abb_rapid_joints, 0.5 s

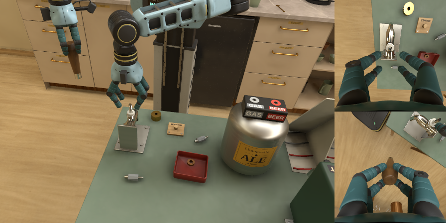R joints 94 48 -77 100 -84 105 -165, 475 -205 1107, 0 1 -100, 79 62 0, 11, tips 19 -14 130, 19 13 130, -19 12 130, -19 -13 130. L joints 101 5 -108 63 -72 80 155, 539 -2 1004, 0 0 -100, -17 99 0, 37, tips 19 27 131, 19 -26 131, -19 -26 131, -19 26 131. Torso joints 738. Camera 1074 232 1464, -74 -16 -65, -25 97 4
T_ROB_R: MoveAbsJ [94.3,48.2,-77.2,100.3,-84.2,104.9,-165.2], vmax, fine, tool0;
T_ROB_R: g_MoveTo 11.1;
T_ROB_R: Set_thumb [18.7,-14.5,129.9];
T_ROB_R: Set_index [18.6,12.9,129.8];
T_ROB_R: Set_middle [-18.6,11.6,129.8];
T_ROB_R: Set_ring [-18.6,-12.9,130.3];
T_ROB_L: MoveAbsJ [101.4,4.5,-108.5,63.2,-71.8,79.7,155.1], vmax, fine, tool0;
T_ROB_L: g_MoveTo 36.7;
T_ROB_L: Set_thumb [18.6,26.6,130.6];
T_ROB_L: Set_index [18.6,-26.3,131.0];
T_ROB_L: Set_middle [-18.6,-26.5,130.9];
T_ROB_L: Set_ring [-18.6,26.4,131.3];
Set_torso [737.6];

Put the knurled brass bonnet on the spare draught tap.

T_ROB_R: g_MoveTo 0.3;
T_ROB_R: Set_thumb [17.9,-6.6,126.4];
T_ROB_R: Set_index [22.6,-1.0,123.0];
T_ROB_R: Set_middle [-14.6,0.6,124.8];
T_ROB_R: Set_ring [-14.6,0.1,124.4];
T_ROB_L: MoveAbsJ [104.1,17.7,-113.3,95.2,-77.5,70.4,161.7], vmax, fine, tool0;
T_ROB_L: g_MoveTo 37.2;
T_ROB_L: Set_thumb [18.6,26.7,130.6];
T_ROB_L: Set_index [18.6,-26.4,131.0];
T_ROB_L: Set_middle [-18.6,-26.4,130.7];
T_ROB_L: Set_ring [-18.6,26.8,131.4];
